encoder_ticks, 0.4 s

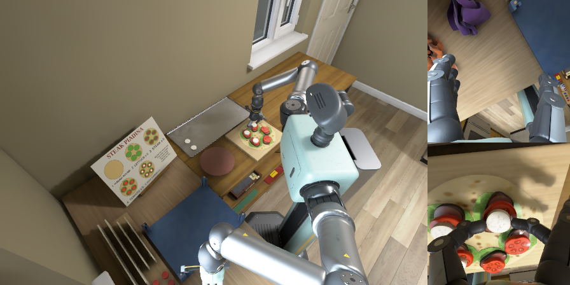R joints 77 121 -111 119 -62 -12 -137, 140 -584 45, -6 -5 -100, -75 -66 8, 35, tips 0 -27 129, 23 98 133, 0 25 130, -23 97 134. L joints -25 130 25 117 -66 29 -129, 451 367 296, 0 0 -100, 0 -100 0, 126, tips 0 76 145, 23 -74 147, 0 -74 147, -23 -74 147. Torso joints 805. Base. Camera 457 542 1216, -2 -64 -77, -100 3 1
2923,3423,791,3397,1347,1912,494,35,0,-27,129,23,98,133,0,25,130,-23,97,134,1766,3530,2329,3382,1292,2375,578,126,0,76,145,23,-74,147,0,-74,147,-23,-74,147,805,0,0,2048

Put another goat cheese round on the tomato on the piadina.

2923,3423,789,3395,1348,1912,493,43,0,-31,129,23,102,129,0,29,130,-23,102,129,1766,3530,2329,3382,1292,2375,578,126,0,76,145,23,-74,147,0,-74,147,-23,-74,147,805,0,0,2048
